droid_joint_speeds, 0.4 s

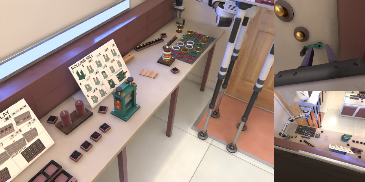R joints 63 91 -98 57 -85 84 -97, 784 -380 76, 0 0 -100, 100 1 0, 38. Torso joints 636. Base. Camera -171 1749 1110, 42 -62 -66, -83 -56 0

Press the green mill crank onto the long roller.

[-0.03, -0.13, -0.06, -0.17, -0.06, -0.11, -0.13, 0.66, 0.000, 0.000, 0.000, 0.000]
